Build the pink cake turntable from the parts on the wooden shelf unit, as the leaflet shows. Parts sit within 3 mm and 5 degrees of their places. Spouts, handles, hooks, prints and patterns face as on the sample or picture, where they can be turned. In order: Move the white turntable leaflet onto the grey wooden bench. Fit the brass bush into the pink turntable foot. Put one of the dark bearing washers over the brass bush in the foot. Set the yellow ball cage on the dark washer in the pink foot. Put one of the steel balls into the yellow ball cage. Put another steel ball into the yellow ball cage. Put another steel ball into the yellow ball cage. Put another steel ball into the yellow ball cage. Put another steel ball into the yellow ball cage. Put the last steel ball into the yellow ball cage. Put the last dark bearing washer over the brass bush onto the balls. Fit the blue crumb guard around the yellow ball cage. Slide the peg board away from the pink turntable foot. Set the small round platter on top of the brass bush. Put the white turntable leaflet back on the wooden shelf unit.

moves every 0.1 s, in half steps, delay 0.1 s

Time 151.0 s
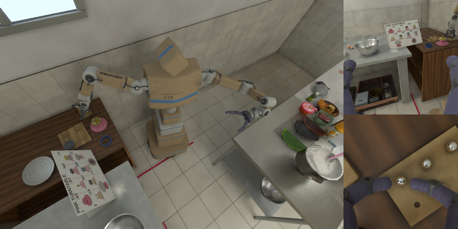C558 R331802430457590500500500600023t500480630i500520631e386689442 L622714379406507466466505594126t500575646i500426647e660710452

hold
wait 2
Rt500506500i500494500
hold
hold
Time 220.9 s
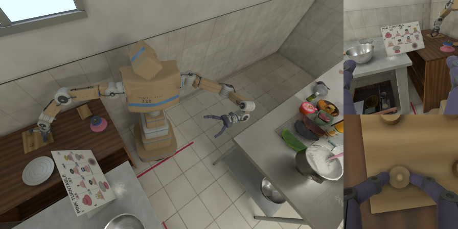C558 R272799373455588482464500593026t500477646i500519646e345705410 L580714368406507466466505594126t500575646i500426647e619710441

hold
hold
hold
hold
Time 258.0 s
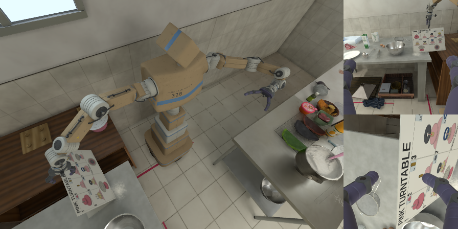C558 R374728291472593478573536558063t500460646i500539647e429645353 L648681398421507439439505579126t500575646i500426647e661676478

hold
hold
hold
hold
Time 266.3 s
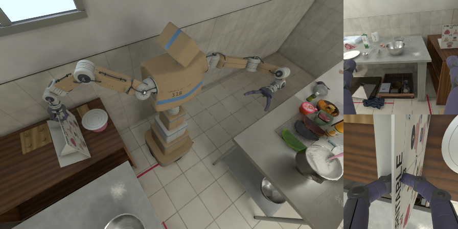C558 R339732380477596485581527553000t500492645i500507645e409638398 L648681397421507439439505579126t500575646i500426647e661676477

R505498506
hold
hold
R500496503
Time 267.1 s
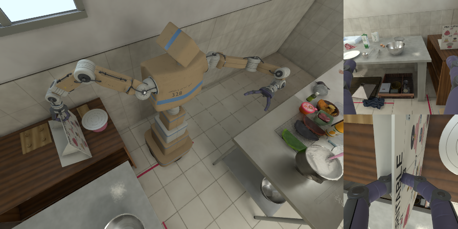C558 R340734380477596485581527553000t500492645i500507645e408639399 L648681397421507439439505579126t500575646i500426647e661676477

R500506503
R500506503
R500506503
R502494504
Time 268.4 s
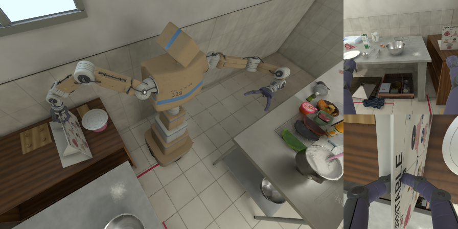C558 R338736379475596484580530552000t500491645i500507645e407642399 L648681397421507439439505579126t500575646i500426647e661676477

R461510475491500511500t500497499i500505500
R456514471490500513500t500486500i500516501
R454518472490498513500t500478500i500525501
R455518473492498514500t500478499i500520501
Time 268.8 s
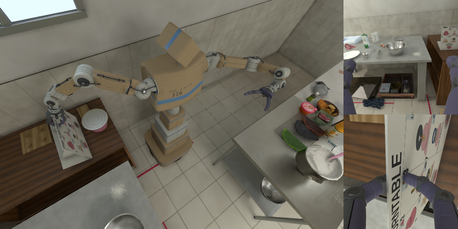C558 R329739373468592478577539551020t500481646i500517645e403650398 L648681397421507439439505579126t500575646i500426647e661676477

R460518474492500514500t500484499i500509501
R464516477493500512500e487542507
R472512484493498509500t500502501
R479510488495500506500t500507501i500499500
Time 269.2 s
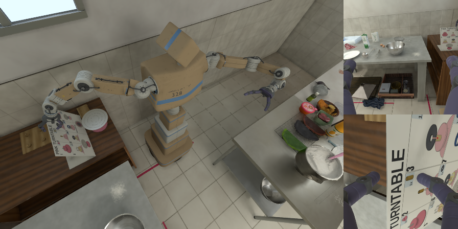C558 R321743367461588473573547549054t500461645i500531647e400659399 L648681397421507439439505579126t500575646i500426647e661676477

R488504496t500508501
R496500499499500502500
hold
Ri500499500
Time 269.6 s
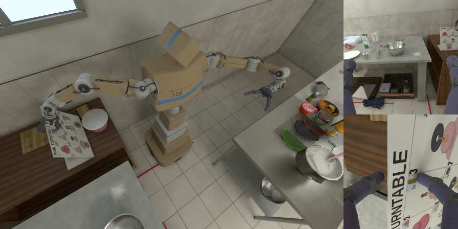C558 R319744365459587471572550549045t500469646i500531647e400661399 L648681397421507439439505579126t500575646i500426647e661676477

R500494503t500494500i500506500
R504476505t500482500i500518500
R510454510i500517500e509460517
R526436522e521432532
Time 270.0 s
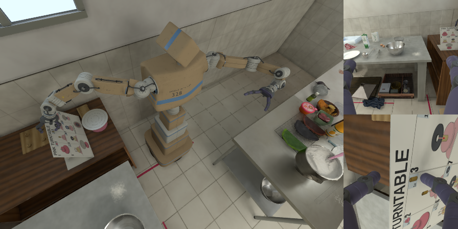C558 R319740366459587471572550549072t500455646i500544647e401657400 L648681397421507439439505579126t500575646i500426647e661676477

R544428534
R564438545
R573454549
R564472542
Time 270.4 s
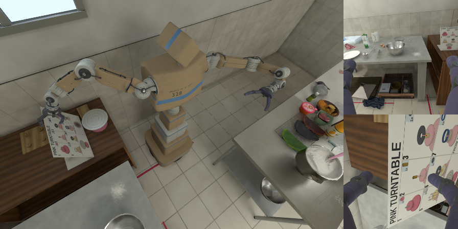C558 R331728374458586471571550549080t500452646i500548647e408639409 L648681397421507438439505579126t500575646i500426647e661676477

R545480533e529458518
R524490518
hold
hold
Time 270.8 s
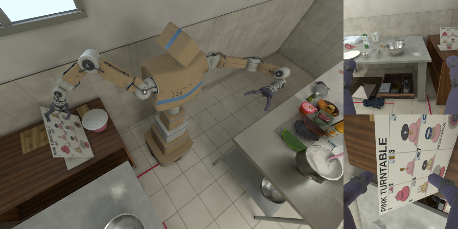C558 R338725378459586471571550549080t500452646i500548647e413633411 L648681397421507438439505579126t500575646i500426647e661676477

hold
hold
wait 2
R498500503
hold
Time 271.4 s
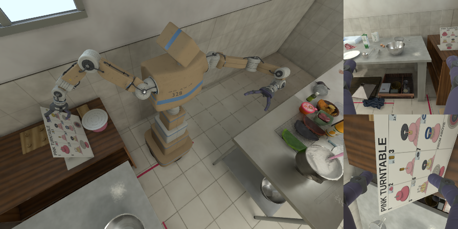C558 R337725378459587471572550549080t500452646i500548647e412633411 L648681397421507439439505579126t500575646i500426647e661676477

R499500502
hold
hold
hold
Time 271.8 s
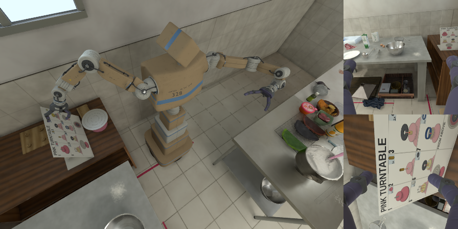C558 R337726378459587471572550549080t500452646i500548647e412633411 L648681397421507439439505579126t500575646i500426647e661676477

hold
hold
hold
hold
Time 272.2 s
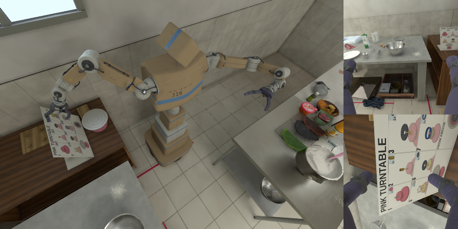C558 R337726378459587471572550549080t500452646i500548647e412633411 L648681397421507439439505579126t500575646i500426647e661676477

hold
hold
hold
hold
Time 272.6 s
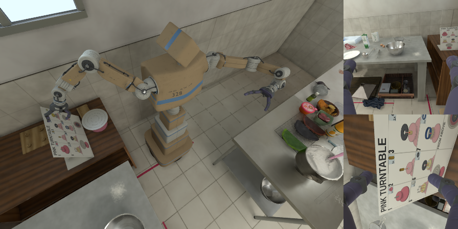C558 R337726378459587471572550549080t500452646i500548647e412633411 L648681397421507439439505579126t500575646i500426647e661676477

done
